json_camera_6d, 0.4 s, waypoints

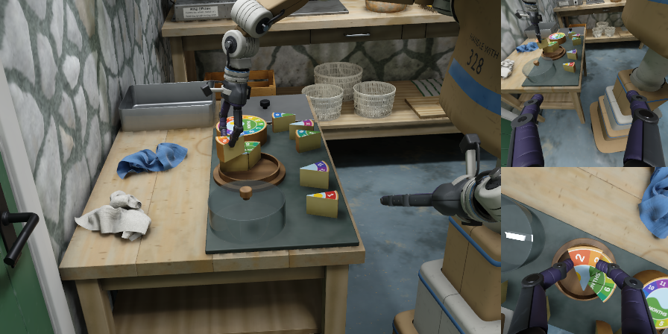R -56 -74 1351, -14 91 39, -40 -41 82, 32, tips 0 -24 146, 0 24 147. L 289 49 850, -8 5 100, 100 -5 8, 126, tips 0 75 146, 0 -74 147. Base. Camera 707, -4 -88 -47
{"right": {"position": [-0.056, -0.074, 1.351], "rotation": [-0.904, 0.043, -0.425, -0.403, -0.415, 0.816], "gripper": 0.032, "thumb": [0.000, -0.024, 0.146], "index": [0.000, 0.024, 0.147]}, "left": {"position": [0.289, 0.049, 0.850], "rotation": [-0.055, -0.997, 0.047, 0.995, -0.051, 0.084], "gripper": 0.126, "thumb": [0.000, 0.075, 0.146], "index": [0.000, -0.074, 0.147]}, "base": [0.000, 0.000, 0.000]}

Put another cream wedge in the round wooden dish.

{"right": {"position": [-0.054, -0.050, 1.364], "rotation": [-0.904, 0.037, -0.426, -0.403, -0.411, 0.818], "gripper": 0.017, "thumb": [0.000, -0.017, 0.144], "index": [0.000, 0.011, 0.143]}, "left": {"position": [0.289, 0.049, 0.850], "rotation": [-0.055, -0.997, 0.046, 0.995, -0.051, 0.084], "gripper": 0.126, "thumb": [0.000, 0.075, 0.146], "index": [0.000, -0.074, 0.147]}, "base": [0.000, 0.000, 0.000]}
